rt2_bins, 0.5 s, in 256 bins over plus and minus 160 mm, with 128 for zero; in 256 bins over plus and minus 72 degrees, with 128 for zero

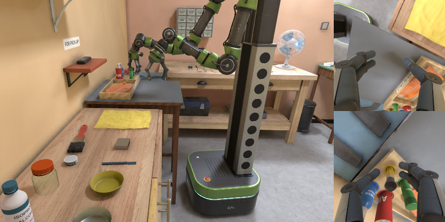R 634 -325 920, 0 0 -100, -67 74 0, 40, tips 0 -29 145, 12 28 147, -12 29 147. L 500 101 973, 0 0 -100, 98 22 0, 59, tips 0 39 145, 12 -38 146, -12 -38 146. Base. Camera 596 1343 1280, -12 -92 -38, -99 12 2

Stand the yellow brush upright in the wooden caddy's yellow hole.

0 82 153 175 128 128 128 163 128 128 128 128 128 128 128 128 128 128 128 128 128 128 128 134 128 128 128 128 128 128 128 128 128 128 128 128
